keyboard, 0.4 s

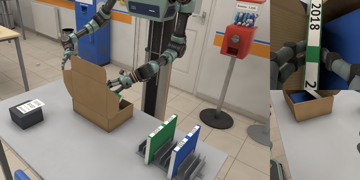R -360 596 1331, 41 38 -83, -89 -4 -45, 126, tips 0 -75 146, 12 74 147, -12 74 147. L -117 600 1026, -86 47 -19, 35 82 46, 11, tips 0 13 145, 12 -16 146, -12 -15 147. Base. Camera 732, 3 49 87, 100 -6 0

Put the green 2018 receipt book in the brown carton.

L> d1 f3 w1 x11
